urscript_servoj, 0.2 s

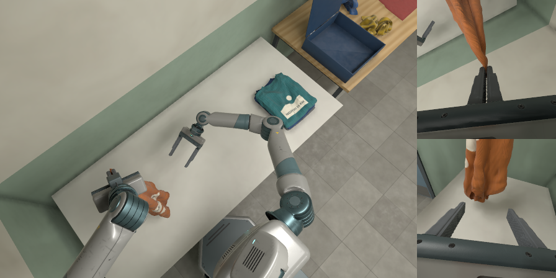R joints 57 39 -70 81 126 -63 -81, 610 -79 1093, -17 85 -49, 98 20 0, 95. L joints 148 37 -100 112 101 -86 -123, 556 159 1628, 67 2 -74, 21 95 22, 4. Torso joints 937. Base. Camera 220 53 2425, 26 -23 -94, -67 -74 -1
servoj([0.9988, 0.6840, -1.2288, 1.4196, 2.1911, -1.0960, -1.4215]) # right
rq_move(67) # right
servoj([2.5783, 0.6377, -1.7430, 1.9606, 1.7571, -1.5001, -2.1521]) # left
rq_move(248) # left
set_torso([0.937])
set_base([0.000, 0.000, 0.0000])

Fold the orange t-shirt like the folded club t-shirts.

servoj([1.0228, 0.6224, -1.2380, 1.3275, 2.1967, -1.1891, -1.4745]) # right
servoj([2.5849, 0.6388, -1.7184, 1.9750, 1.7775, -1.5112, -2.2431]) # left
rq_move(254) # left
set_base([0.000, 0.000, 0.0001])
